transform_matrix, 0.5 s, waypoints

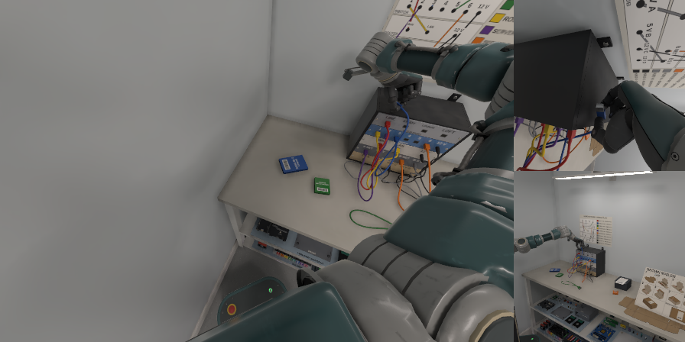R 408 -651 261, -62 -18 -76, 27 -96 1, 0, tips 17 36 106, 19 55 108, 6 45 63, -10 43 56, -22 42 51. Base. Camera 120 -33 632, 53 -21 -82, -37 -93 0
matrix: 0.737 0.265 -0.622 0.408 0.198 -0.964 -0.177 -0.651 -0.647 0.007 -0.763 0.261; gripper: 0.000; thumb: 0.017 0.036 0.106; index: 0.019 0.055 0.108; middle: 0.006 0.045 0.063; ring: -0.010 0.043 0.056; little: -0.022 0.042 0.051
base: 0.000 0.000 0.000

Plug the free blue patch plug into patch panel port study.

matrix: 0.736 0.265 -0.622 0.409 0.198 -0.964 -0.177 -0.651 -0.647 0.008 -0.762 0.258; thumb: 0.018 0.043 0.103; index: 0.020 0.048 0.104; middle: 0.006 0.044 0.062; ring: -0.010 0.043 0.055; little: -0.021 0.041 0.052
